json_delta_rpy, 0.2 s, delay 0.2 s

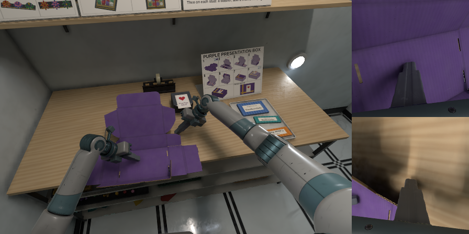R 667 -50 825, -3 59 -81, 5 -81 -59, 0. L 527 157 817, 18 -46 -87, -3 -89 46, 0. Base. Camera 129 -6 1577, 65 -5 -76, -7 -100 0

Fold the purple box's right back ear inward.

{"right": {"position": {"x": -24.0, "y": -0.9, "z": 11.8}, "rotation": {"roll": -1.9, "pitch": -3.2, "yaw": 0.0}}}
